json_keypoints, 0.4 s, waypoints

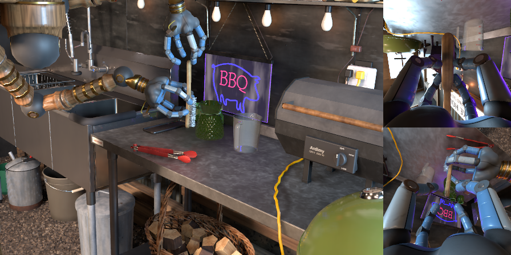R 728 -131 402, 35 6 -93, 27 95 16, 66, tips 0 -43 179, 42 0 179, 0 42 179, -42 0 179. L 735 -132 211, 54 -77 -34, 44 60 -67, 41, tips 0 33 176, 29 0 176, 0 -27 175, -29 1 175. Camera -433 -1380 637, 66 69 -29, 73 -68 3
{"right": {"points": [685.0, -138.3, 514.0, 716.1, -171.6, 395.0, 738.9, -90.4, 409.0], "thumb": [0.0, -42.6, 179.2], "index": [42.4, 0.0, 178.7], "middle": [0.0, 42.5, 178.7], "ring": [-42.4, 0.0, 178.8]}, "left": {"points": [670.6, -39.2, 252.1, 748.4, -113.4, 190.7, 721.6, -150.1, 231.3], "thumb": [0.0, 33.5, 176.3], "index": [28.8, 0.0, 175.5], "middle": [0.4, -27.1, 174.9], "ring": [-29.0, 0.8, 175.5]}}

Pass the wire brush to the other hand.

{"right": {"points": [687.3, -136.5, 473.5, 719.4, -164.2, 355.5, 740.1, -94.9, 367.6], "thumb": [0.0, -35.7, 177.6], "index": [36.8, 0.0, 177.6], "middle": [0.0, 36.8, 177.6], "ring": [-35.8, 0.0, 177.8]}, "left": {"points": [670.2, -38.8, 252.5, 744.8, -117.5, 196.2, 724.5, -145.3, 226.9], "thumb": [0.0, 25.4, 172.8], "index": [16.9, 9.7, 169.4], "middle": [-8.2, -20.1, 171.8], "ring": [-17.8, -4.3, 170.3]}}
